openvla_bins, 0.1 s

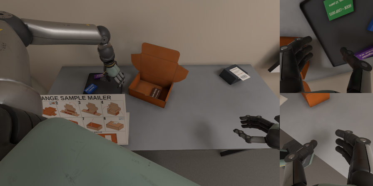R 444 149 523, -46 -9 88, 79 -50 36, 44, tips 0 -31 145, 23 30 147, 0 30 146, -23 30 146. L -162 -71 773, 2 58 82, -89 -37 28, 67, tips 0 43 145, 23 -42 146, 0 -42 147, -23 -41 147. Base. Head 24 54. Camera 692, 0 -58 -81

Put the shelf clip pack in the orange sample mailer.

128 128 128 128 128 128 90 128 128 128 128 128 128 128 128 128 128 128 128 110 127 130 129 129 129 137 128 128 128 128 128 128 128 128 128 128 128 128 128 128 128 128 128
